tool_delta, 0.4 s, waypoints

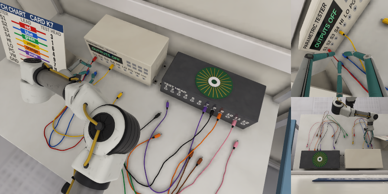R -280 655 471, 29 63 72, -24 77 -59, 35, tips 0 -24 199, 20 12 199, -20 12 199. Base. Camera 724, 0 89 45, 100 0 0

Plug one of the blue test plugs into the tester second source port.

R517509493495495496499t500500500i500500500m500500500 B500500500
